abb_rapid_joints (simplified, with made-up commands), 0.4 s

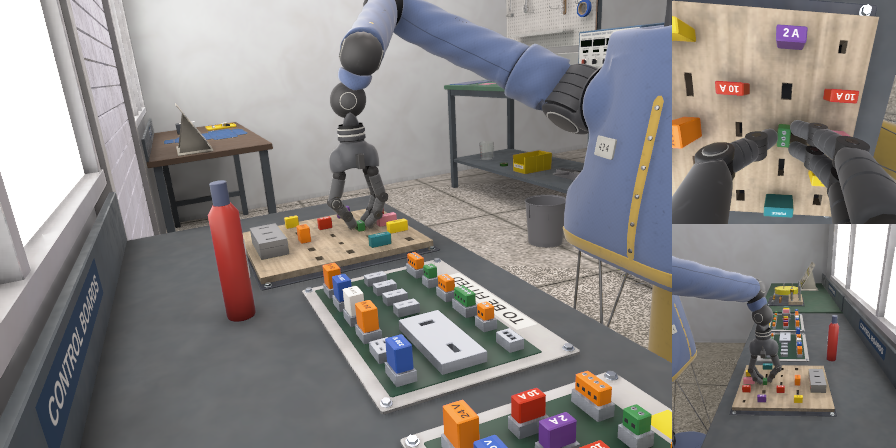R joints 133 43 -126 124 -70 22 -19, 634 -248 985, 0 0 -100, -100 -6 0, 14, tips 0 -19 177, 15 17 178, -15 17 178. Torso joints 577. Base. Camera 932 838 1330, -21 -93 -30, -96 25 -11
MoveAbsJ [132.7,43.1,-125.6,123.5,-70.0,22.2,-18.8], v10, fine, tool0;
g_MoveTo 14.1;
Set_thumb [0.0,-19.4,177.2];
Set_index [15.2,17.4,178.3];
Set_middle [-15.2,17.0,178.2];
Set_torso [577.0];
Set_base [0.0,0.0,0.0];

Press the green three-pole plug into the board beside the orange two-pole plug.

MoveAbsJ [132.8,43.1,-125.5,123.5,-70.1,22.4,-18.8], v10, fine, tool0;
g_MoveTo 0.0;
Set_thumb [0.0,8.1,163.3];
Set_index [15.2,-2.8,169.0];
Set_middle [-15.2,-4.5,168.9];
